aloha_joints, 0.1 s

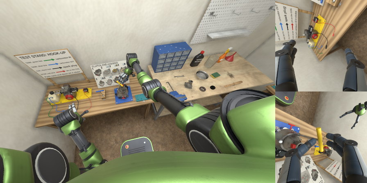R joints -11 49 43 13 -98 -112, 645 21 1157, -45 67 -58, -32 49 81, 26, tips 0 -22 145, 12 21 146, -12 21 146. L joints 26 -15 134 0 -109 0, 426 385 1147, 69 33 -65, -58 -28 -76, 126, tips 0 75 145, 12 -74 147, -12 -74 147. Torso joints 842. Base. Head -12 58. Camera 102 -14 1834, 52 -11 -85, -21 -98 0
[0.448, -0.267, 2.347, 0.002, -1.907, 0.000, 1.00, 0.000, 0.075, 0.145, 0.012, -0.074, 0.147, -0.012, -0.074, 0.147, -0.193, 0.859, 0.758, 0.230, -1.712, -1.947, 0.21, 0.000, -0.022, 0.145, 0.012, 0.021, 0.146, -0.012, 0.021, 0.146, 0.842, 0.000, 0.000, 0.000, -0.208, 1.014]

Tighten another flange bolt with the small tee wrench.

[0.448, -0.268, 2.348, 0.002, -1.907, -0.001, 1.00, 0.000, 0.075, 0.145, 0.012, -0.074, 0.147, -0.012, -0.074, 0.147, -0.208, 0.843, 0.755, 0.223, -1.685, -1.948, 0.18, 0.000, -0.019, 0.145, 0.012, 0.018, 0.146, -0.012, 0.017, 0.146, 0.842, 0.000, 0.000, 0.000, -0.208, 1.014]
